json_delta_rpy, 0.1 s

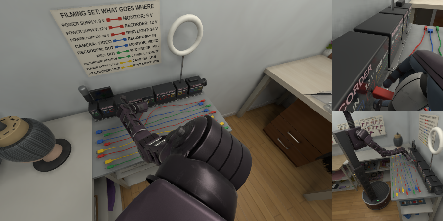R 496 -456 55, 46 -44 -77, -66 -75 3, 10, tips 13 23 104, 13 56 105, 6 36 60, -8 34 54, -18 33 48. Base. Head -59 52. Camera 89 -67 697, 31 -53 -79, -86 -51 0

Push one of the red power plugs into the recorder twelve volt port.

{"arm": {"position": {"x": -2.5, "y": 2.2, "z": -0.3}, "little": {"little_x": -0.2, "little_y": -0.1, "little_z": 1.0}}}
